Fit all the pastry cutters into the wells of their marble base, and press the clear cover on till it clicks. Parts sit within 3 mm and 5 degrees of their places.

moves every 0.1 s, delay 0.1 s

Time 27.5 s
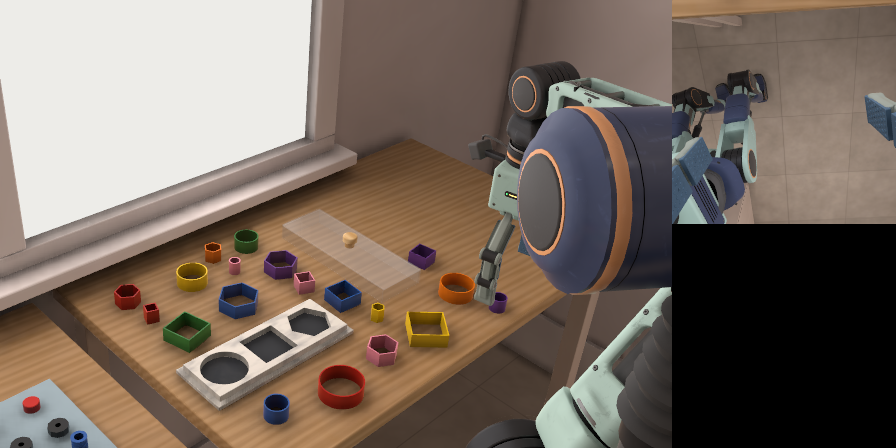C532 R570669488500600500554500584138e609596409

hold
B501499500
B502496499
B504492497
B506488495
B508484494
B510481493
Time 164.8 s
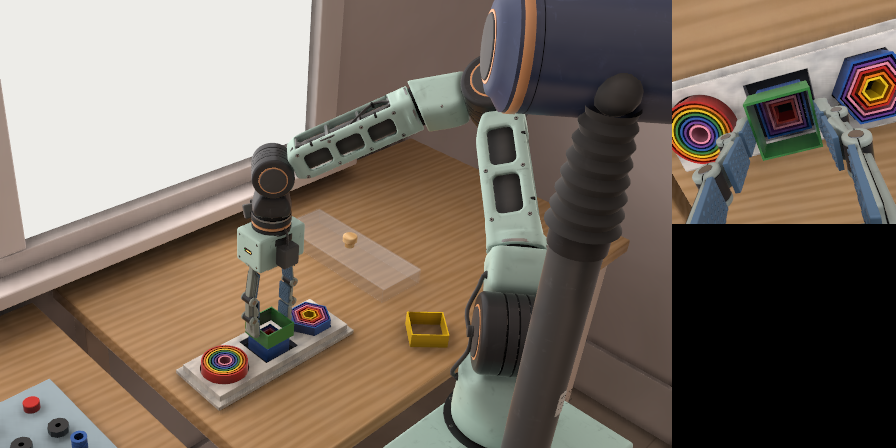C532 R486724530500600499571500570058e566618530

R499508500e499507504
R499512500
R500514500
R500514500
R500511500
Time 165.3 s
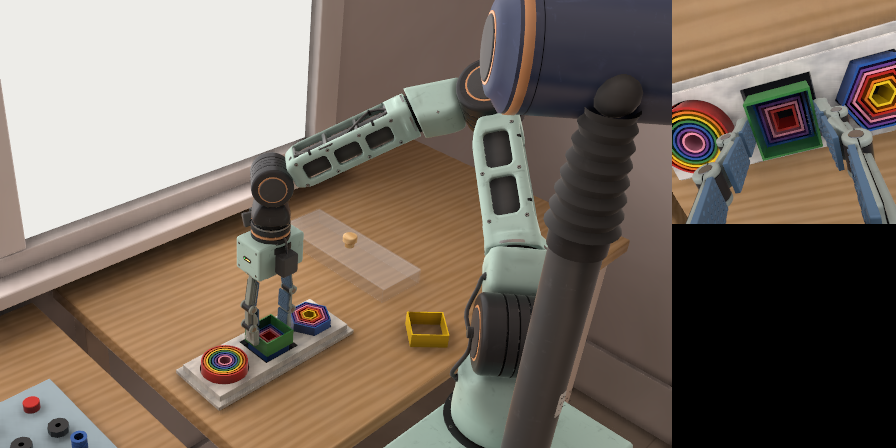C532 R486729530500600499571500570058e565621532

R500508500
R500504499
hold
hold
R500500500500500500500
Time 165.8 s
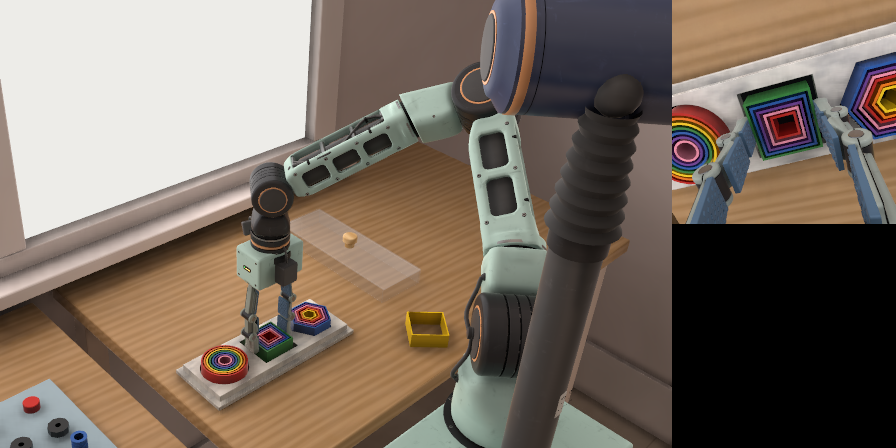C532 R486733529501600500571500570058e564622533

hold
hold
hold
R500500500500500500510
R500500500500500500508
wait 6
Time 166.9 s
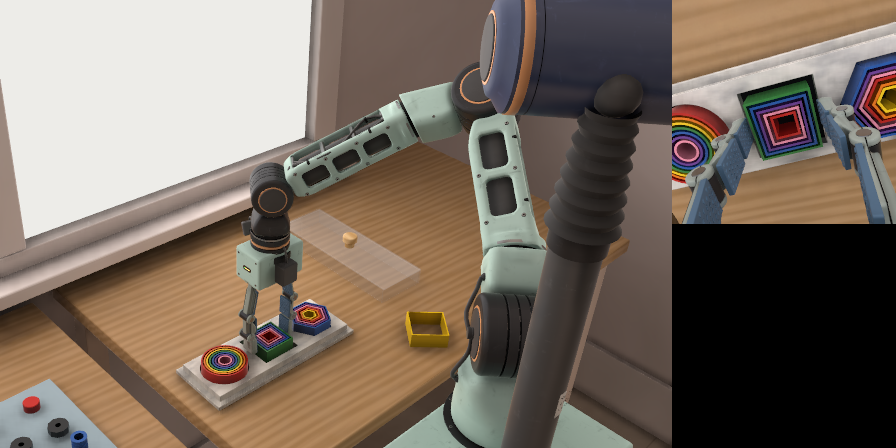C532 R486733529501600500571500570066e564622533

hold
R500492500
R502483501500501500516
R514483504500504500500
R530490508500507500500
R542496512500511501500
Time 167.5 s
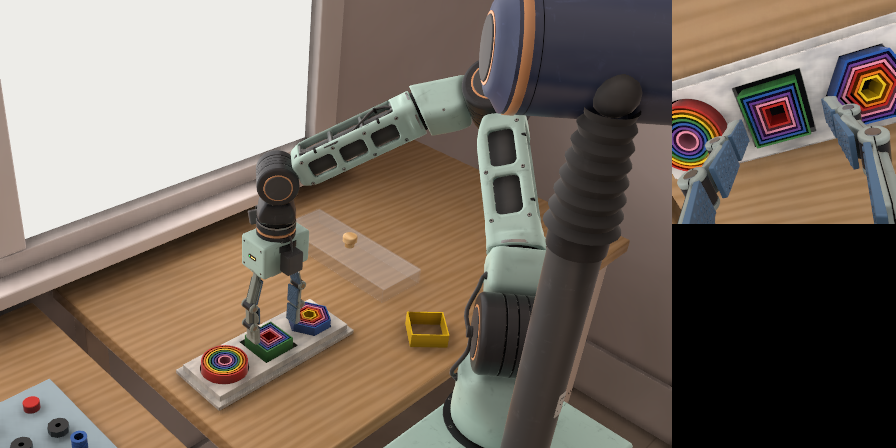C532 R490727531501600500574500567081e567619531

R547498513500514500500
R549500513499515500500
R547500513499514500500
R548500514500514499500
R547500513500514499500
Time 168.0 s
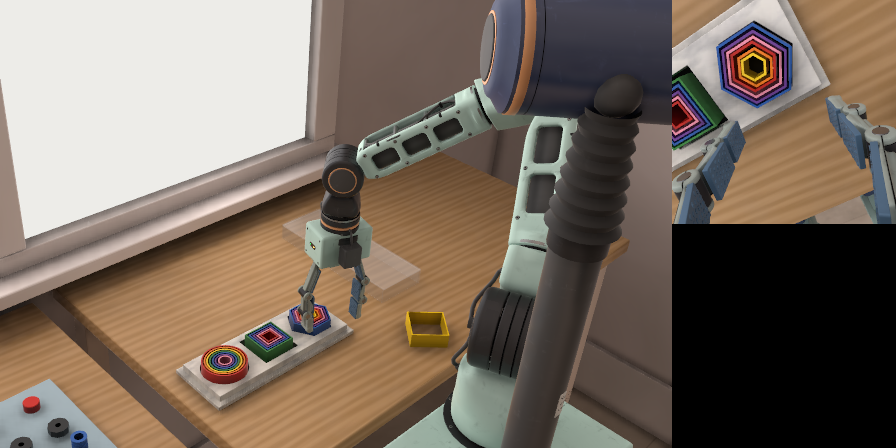C532 R515726537499600499589501547082e588612523

R548500513500515499500e534493481
R548500514500515500500
R548500514500514499500
R548500513500514499500
R542500511500513499500
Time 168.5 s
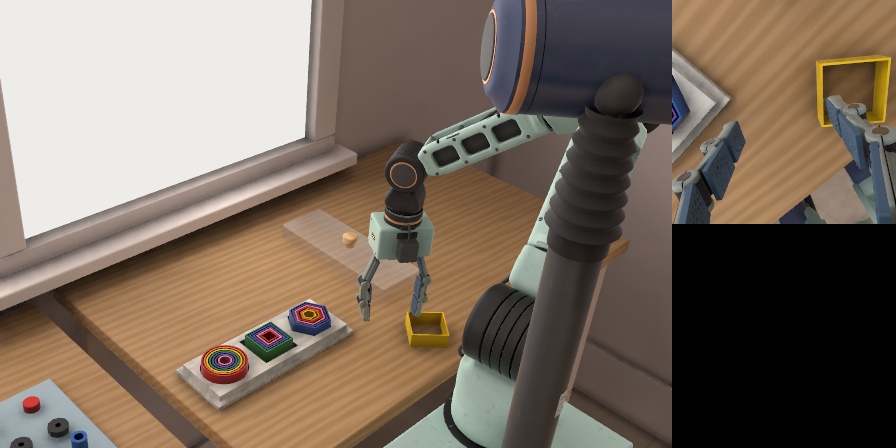C532 R541726544500600500598501521082e606608511

R537501510500511500500
R527502508501508500500
R518503505501504499500
R508503502500502499500
hold
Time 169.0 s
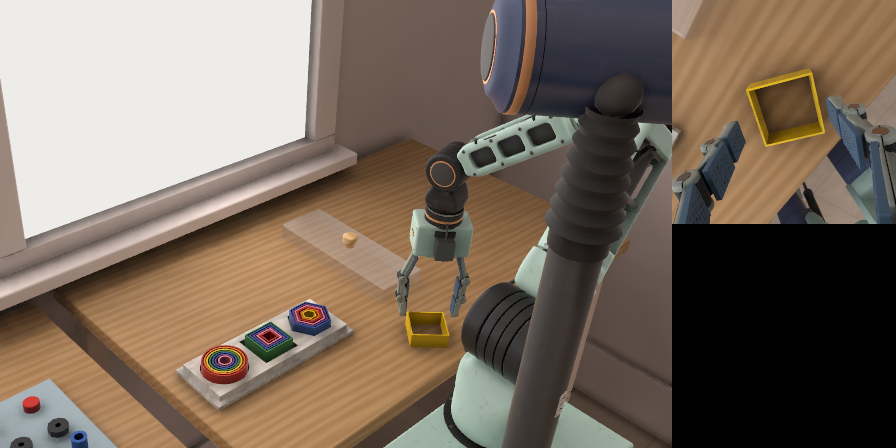C532 R557727548500600500600500506082e614607503

R500500500
hold
R500501500
R500508500
R500517500
R500519500
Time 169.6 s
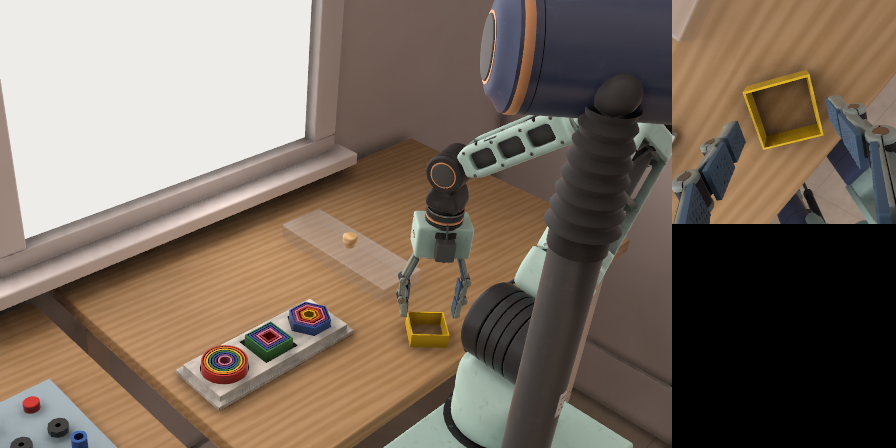C532 R557729548500600500600500505082e614608504

R500516500
R500509500
hold
hold
R500499500500499499482
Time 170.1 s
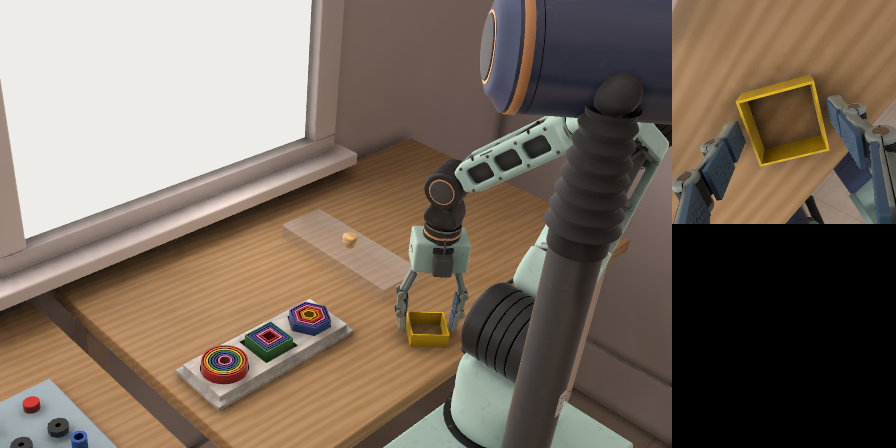C532 R557736548500600500600500505082e613611508

hold
R500500500500500500500
hold
hold
R499492500
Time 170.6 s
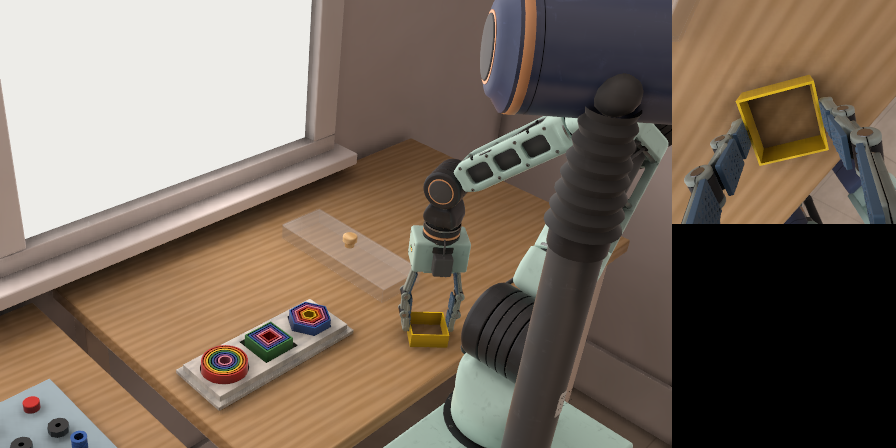C532 R557735548500600500600500506067e613611508

R498482500500500500496
R489475497500498500500
R476475493500495500500
R464482490500491500500
R456490488500488500500
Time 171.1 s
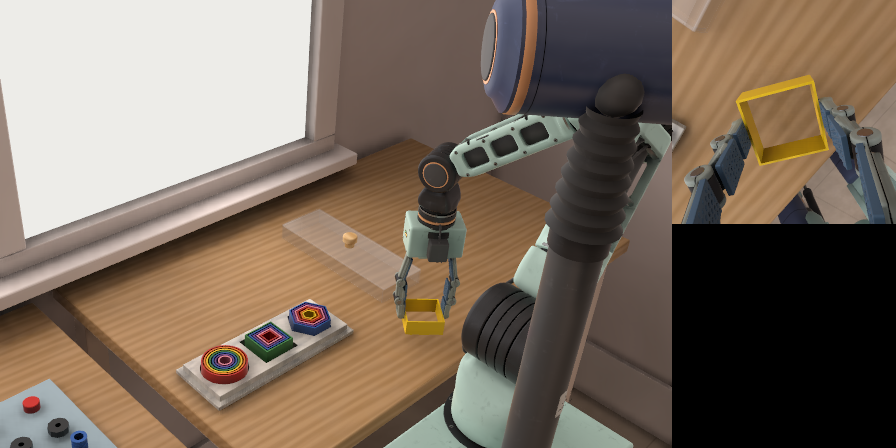C532 R552726546500600500600500509067e611606505

R452496487500487500500e477505521
R452499487499486500500e475508523
R451500487499485501500e472508523
R452500487500485501500e470508521
R452500486500485501500
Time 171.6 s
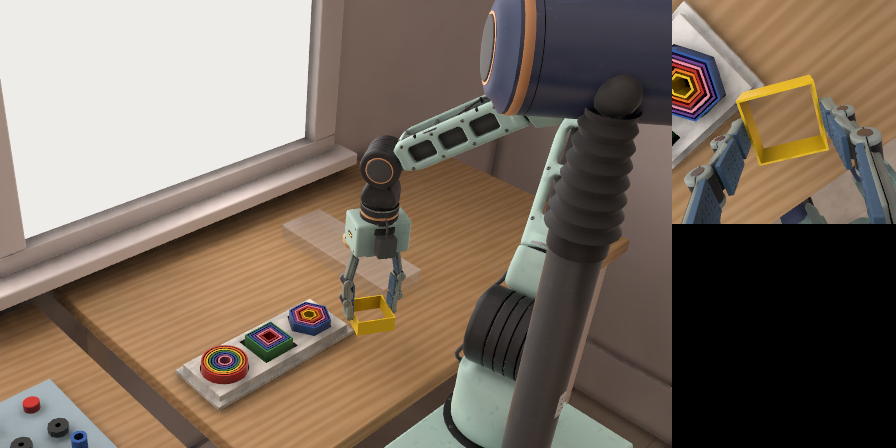C532 R527723540501600500594499534067e597608515

R452500487500485501500
R453500487500485501500
R453500487500485501500
R458500488500486500500
R464500490500488500500
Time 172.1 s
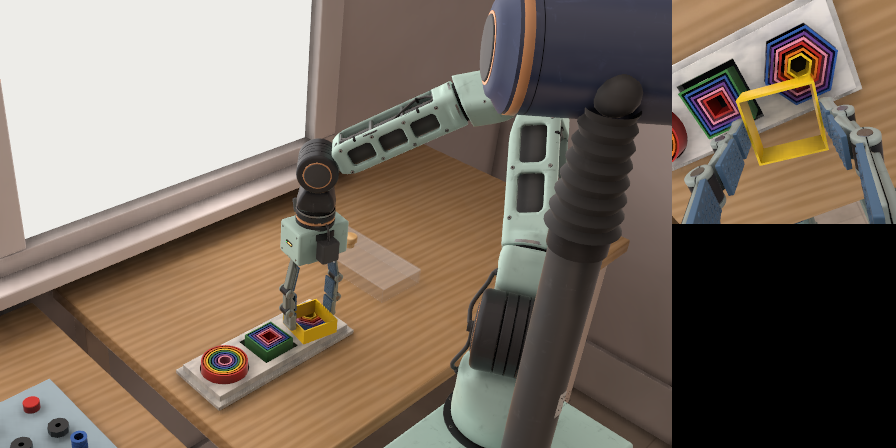C532 R501723533500600500581500559067e579613526

R471501492500492501500
R479501494500495501500
R488502497500497501500
R494503499
hold
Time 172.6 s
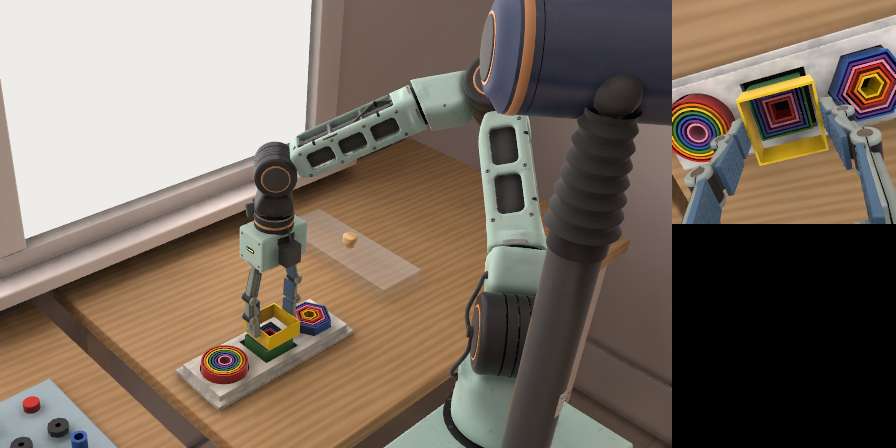C532 R487724530500600500572500570067e567617530

R499500500
hold
hold
R500502499500499500500
R500504499
R500509500
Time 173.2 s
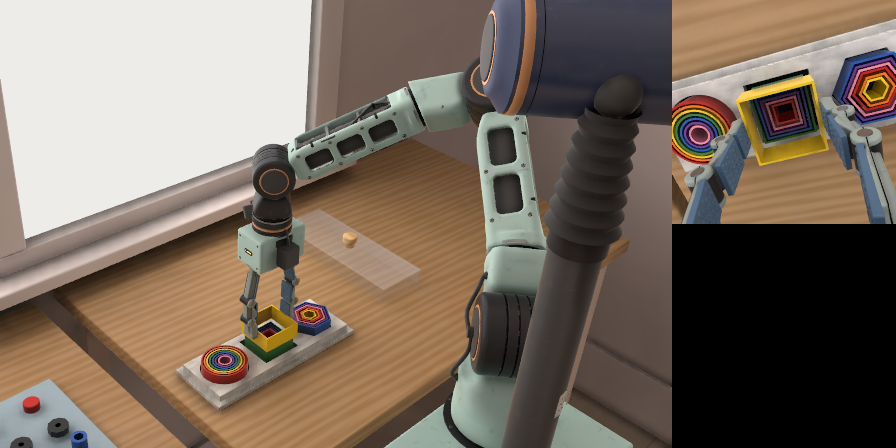C532 R486725529500600500571500570067e566618530

R500512500
R500514500
R501514500
R500511500
R500507500
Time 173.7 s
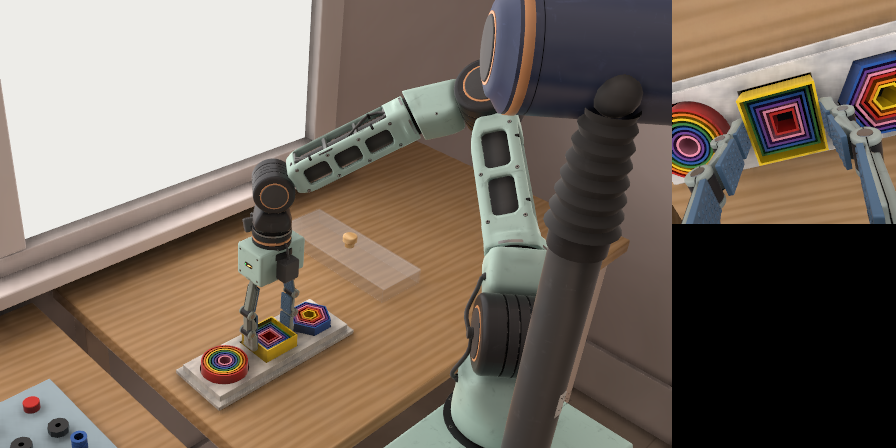C532 R486732529500600499571500570067e564621532

R500504500
hold
hold
R500501500500500500510
R500501500500500500508
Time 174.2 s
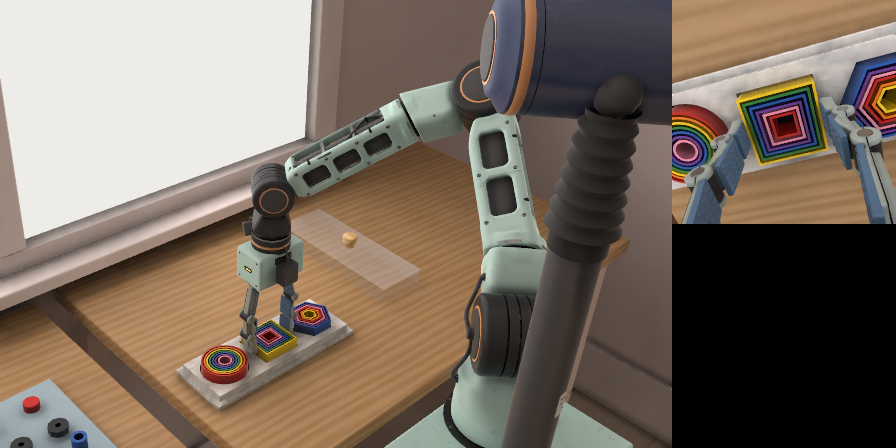C532 R486733529500600500571500570067e564622532

hold
hold
R501494500
R500483500
R503474507500502500469
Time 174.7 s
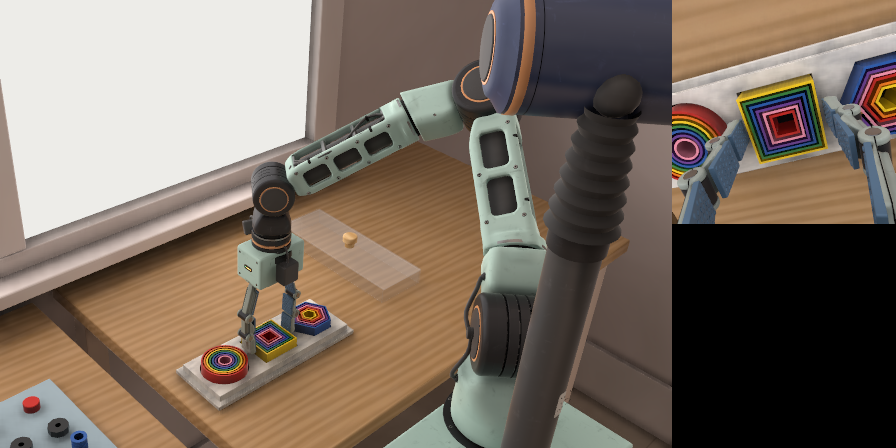C532 R486731529500600500571500570075e564621532

R507469518500506500500
R513473529500510500500
R516482537500515500500
R518492540500518500500e516502502
R517497539500519500500
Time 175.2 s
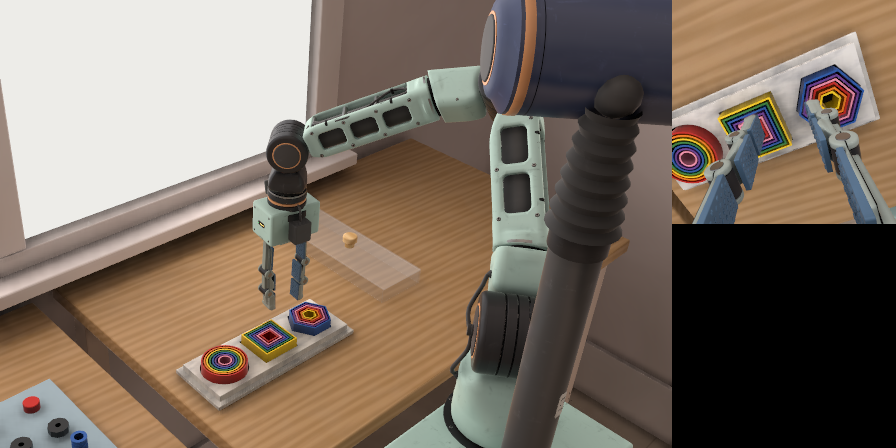C532 R492719543500600500582500557044e572616528

R516500537500518500500
R516501536500519500500
R515500535501519499500
R516500535501518499500
R516500535501518500500
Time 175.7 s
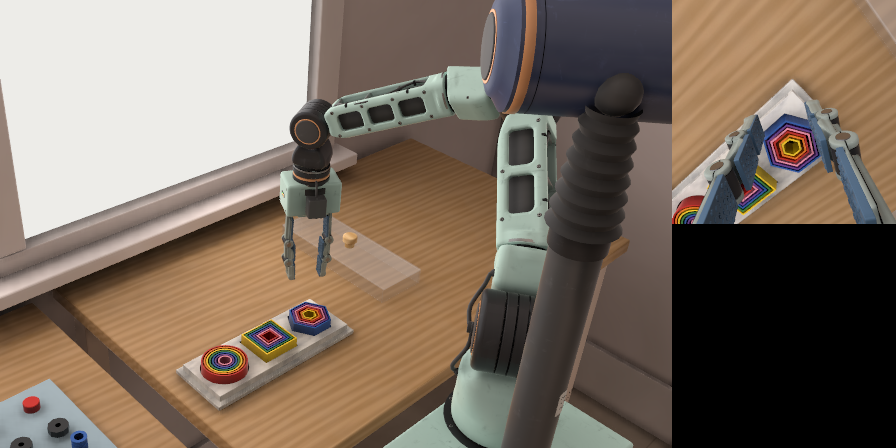C532 R501718562500600500597500524044e577618530

R516500535500518500500
R515500535500519500500
R515500535501519500500
R516500535501518500500
R516500535501518500500
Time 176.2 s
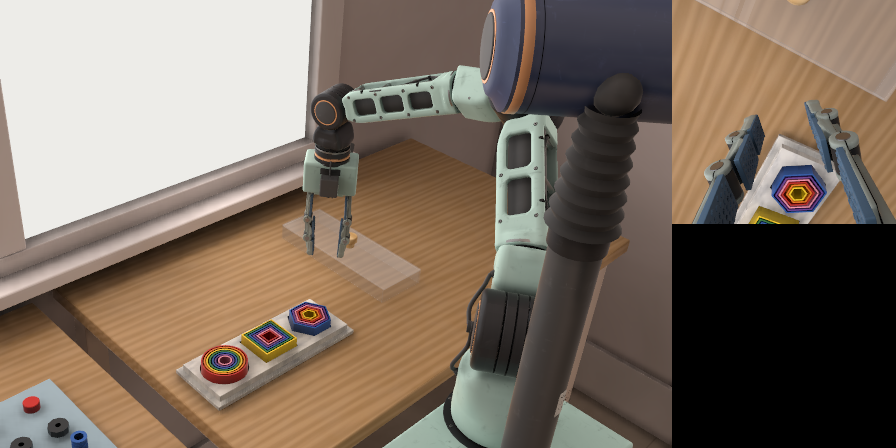C532 R510718581500600500599500490044e578622532

R515501535501519499500
R515500535501519499500
R514500533501517500500
R513500529501515500500
R510501523501511500500
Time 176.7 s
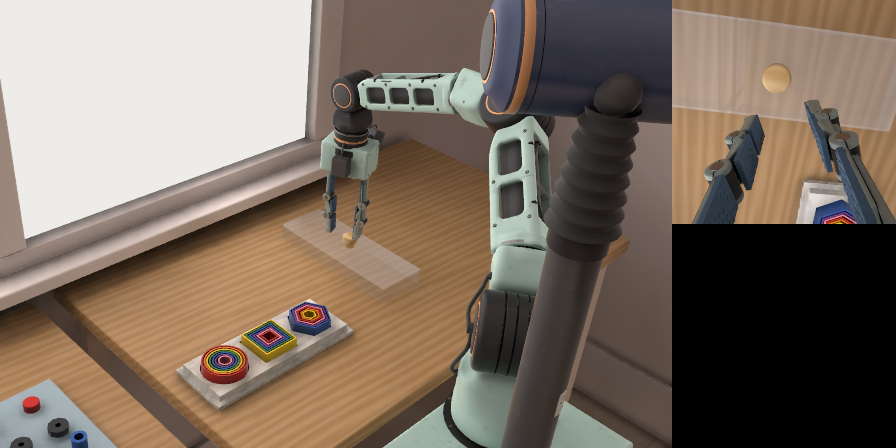C532 R518718599500600500591500457044e576628536

R507503517501507500500
R504503511500504500500
R502502505
hold
hold
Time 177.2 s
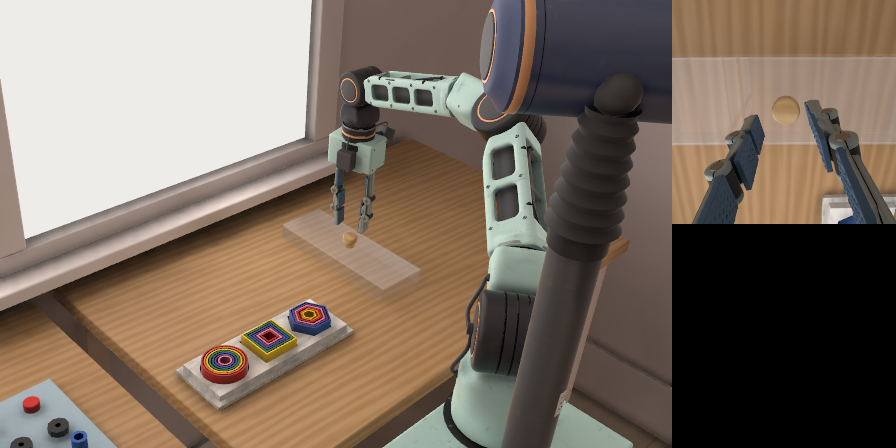C532 R521719606500600499586500449044e575632538

hold
R501512500
R502523499
R502525499
R501518500501500500500
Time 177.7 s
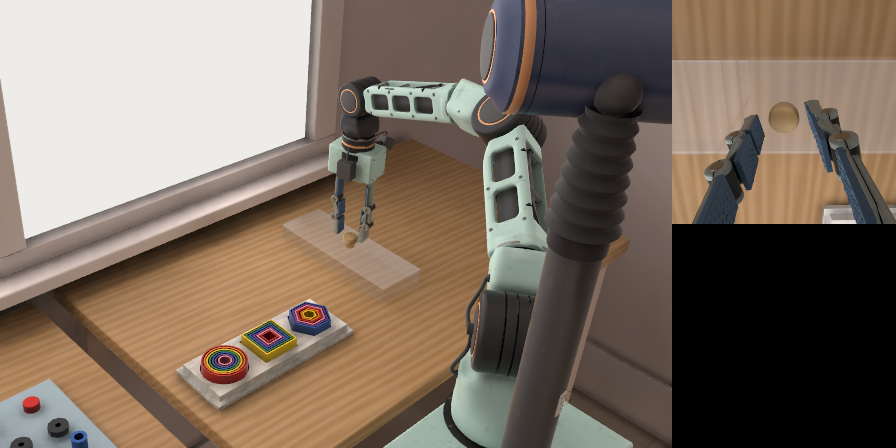C532 R522726605500600500586500449044e575634539

R500510500
R500505500
R500502500
hold
hold
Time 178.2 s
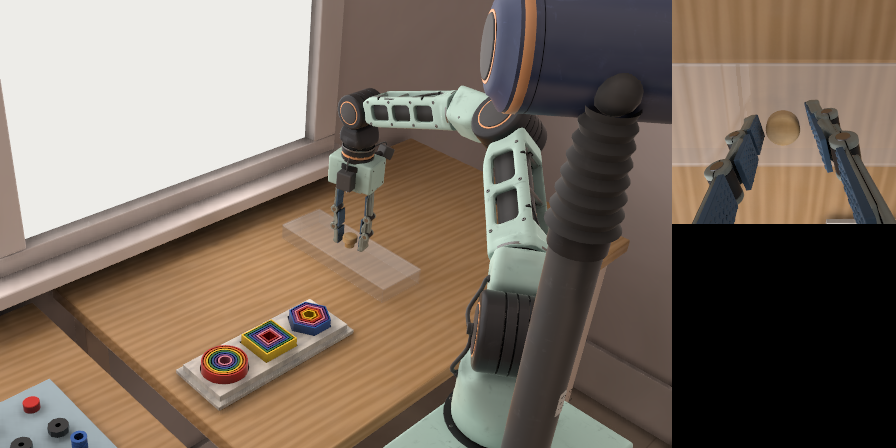C532 R522730605500600500586500449044e576636540

R500500500500500500477
hold
hold
hold
hold
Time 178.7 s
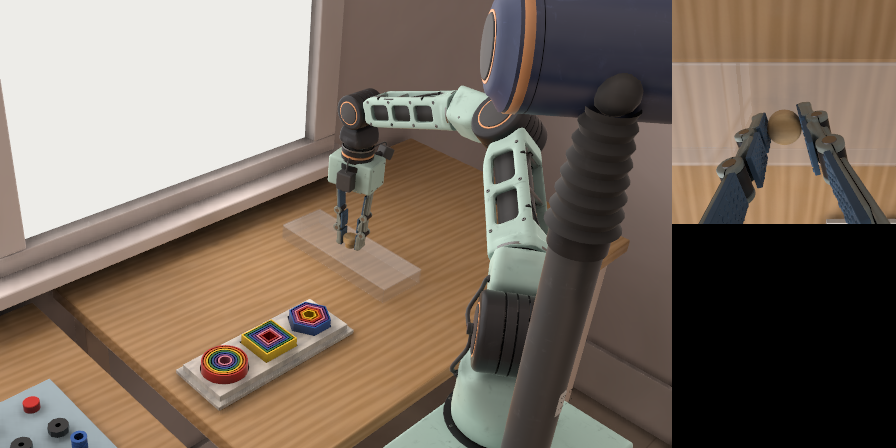C532 R522730605500600501586500449029e576636540

hold
R500498500
R499488499500500500490
R498476496500498500500
R493470485500494500500
R488471473500489500500
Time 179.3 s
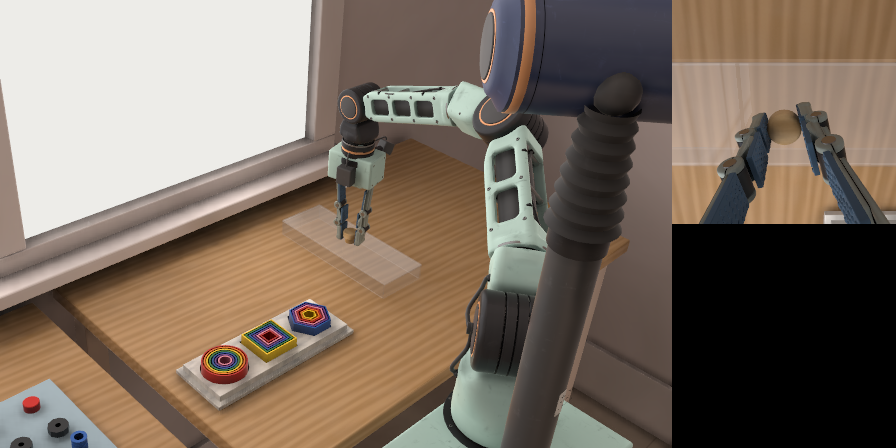C532 R522725605500600500586500450028e576634539

R485480466500485500500
R484488464499482500500
R484495466499481500500
R486498468499481499500
R487499470499481500500
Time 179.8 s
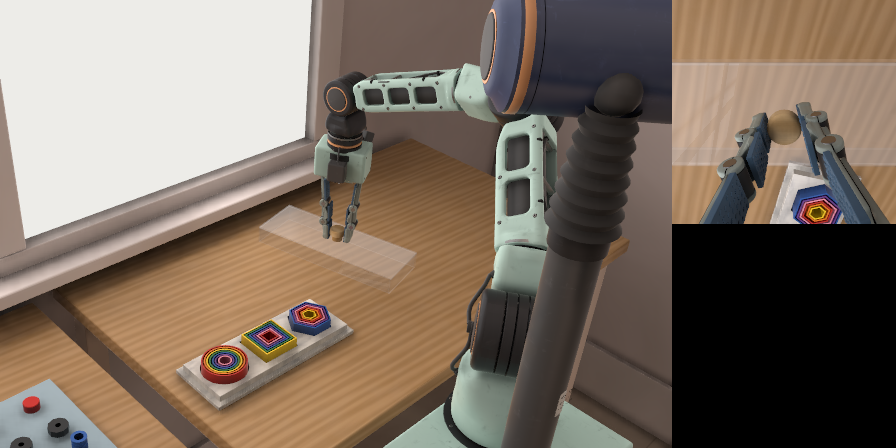C532 R513716588500600501597500476028e579623533

R486499470499480500500
R487499470499481500500
R486499469499481500500
R486500469499481500500
R486500469500481500500
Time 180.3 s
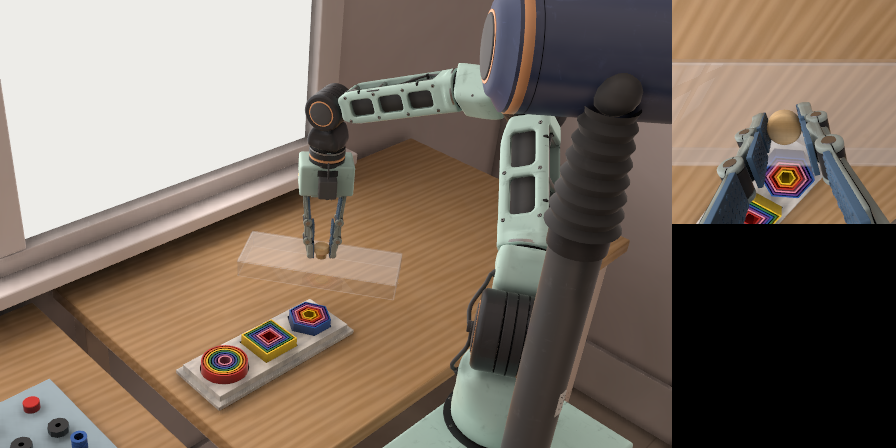C532 R506716572500600500599500512028e579619530

R486499470500481500500
R486499470499480500500
R486499469499480500500
R487500469499481500500
R487499470500481500500
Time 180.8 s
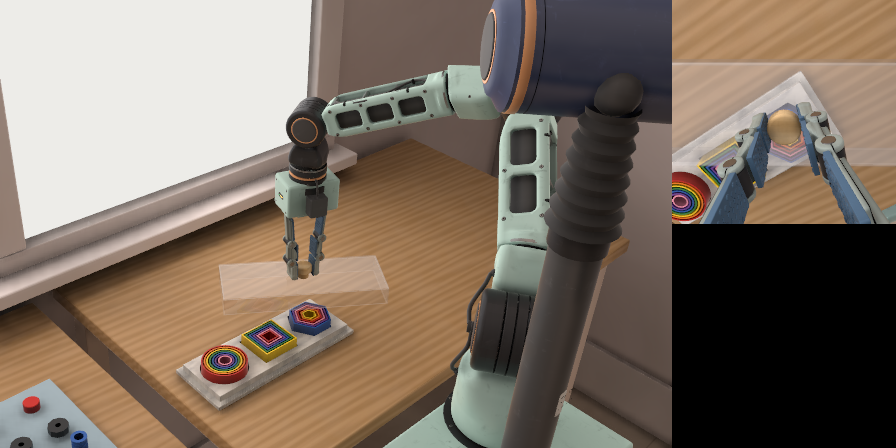C532 R498716555500600500588499548028e577617529

R486500470500481500500
R486500470499481500500
R486500470499481500500
R488500473499484500500
R490500476500487500500
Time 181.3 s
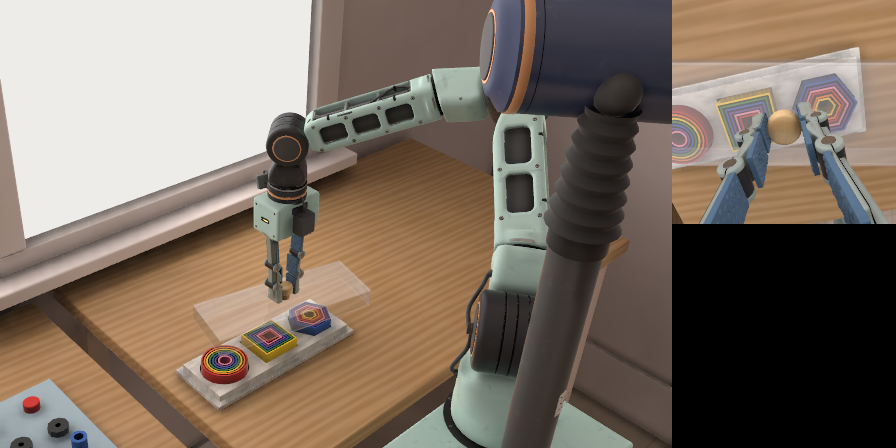C532 R491716539500600500565499576028e573617529

R492503480500490500500
R493505484499493500500
R495506491499496500500
R498505497
hold
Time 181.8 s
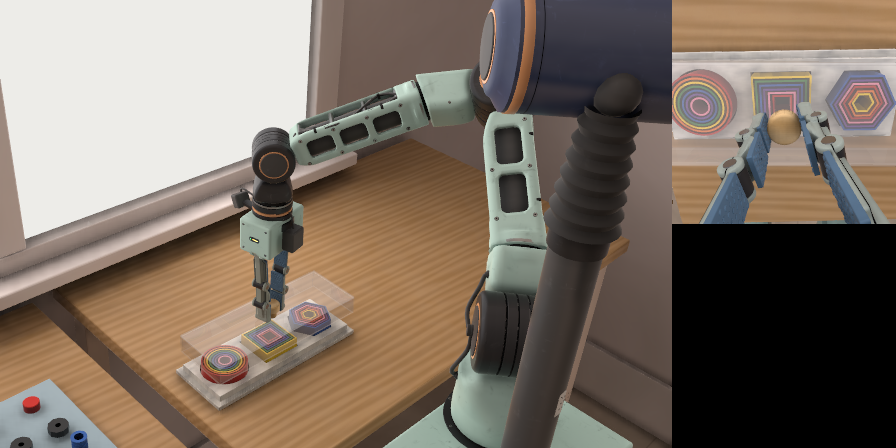C532 R486718530501600500551500586028e568618530

hold
hold
R500507499501499501500
R500514498501499502500
R500515499
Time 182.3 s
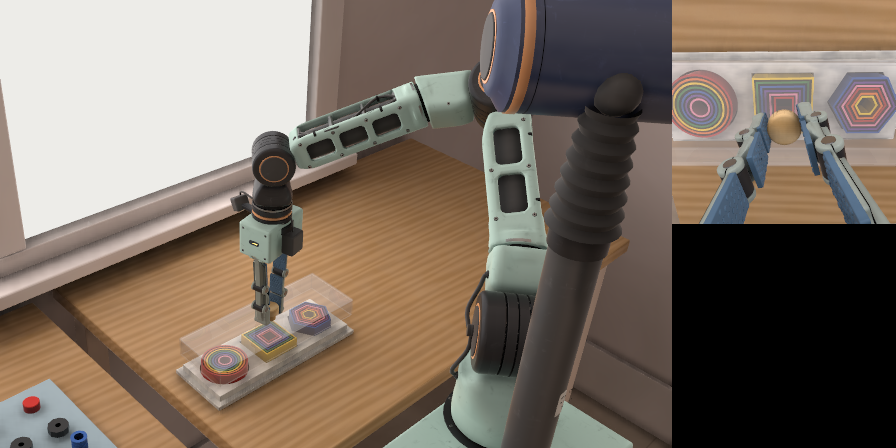C532 R486720529500600501551500586028e568618530

R501512500
R500509500
R500508500
R500508500
R500508500
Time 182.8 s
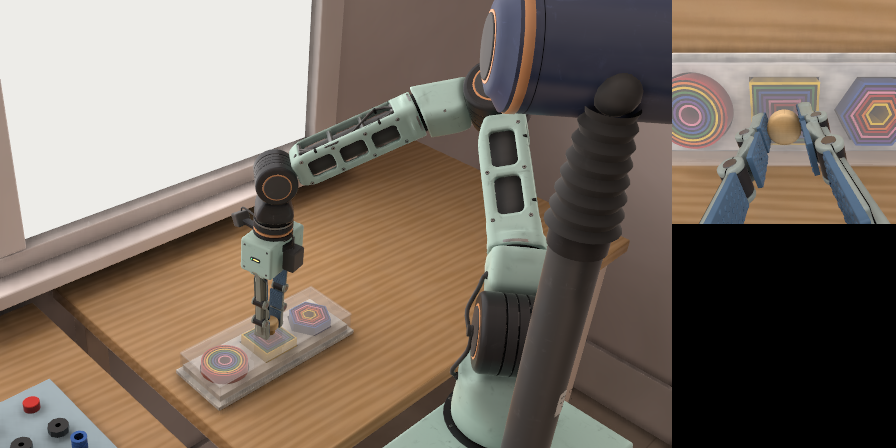C532 R486727529499600501551500586028e567621532

R500511500
R500514500
R501514500
hold
hold
